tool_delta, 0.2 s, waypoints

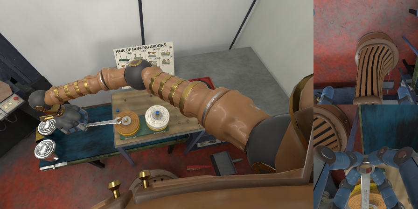R -415 805 323, 15 99 2, 58 -10 81, 23, tips 0 -20 176, 19 0 177, 1 23 178, -24 -1 178. L -612 630 -327, 0 100 0, -79 0 61, 195, tips 0 110 179, 110 0 179, 0 -110 179, -110 0 179. Base. Head -17 60. Camera 989, 0 87 50, 100 0 0

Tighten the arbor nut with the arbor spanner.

R499500504500500500485t499510495i487500494m490468478r535510475 L500500500 B500500500
